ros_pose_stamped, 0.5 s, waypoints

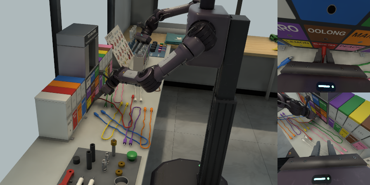R 441 -301 1025, 43 51 -75, 77 -64 0, 24. L 618 -1 815, 67 -1 -75, -2 -100 0, 14. Base. Camera 199 1526 1620, 10 -89 -44, -99 -13 5
right_pose: {position: {x: 0.4406, y: -0.3010, z: 1.0252}, orientation: {x: -0.846, y: -0.395, z: -0.324, w: 0.150}}
right_gripper: {position: 0.0238}
left_pose: {position: {x: 0.6183, y: -0.0015, z: 0.8154}, orientation: {x: 0.934, y: -0.008, z: 0.356, w: 0.001}}
left_gripper: {position: 0.0143}
base: {forward: 0.0000, left: 0.0000, turn_left: 0.000}

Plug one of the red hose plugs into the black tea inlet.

right_pose: {position: {x: 0.4418, y: -0.3004, z: 1.0244}, orientation: {x: -0.846, y: -0.393, z: -0.325, w: 0.155}}
left_pose: {position: {x: 0.6176, y: -0.0024, z: 0.8154}, orientation: {x: 0.933, y: -0.008, z: 0.359, w: 0.005}}
left_gripper: {position: 0.0243}
base: {forward: 0.0001, left: 0.0000, turn_left: 0.000}
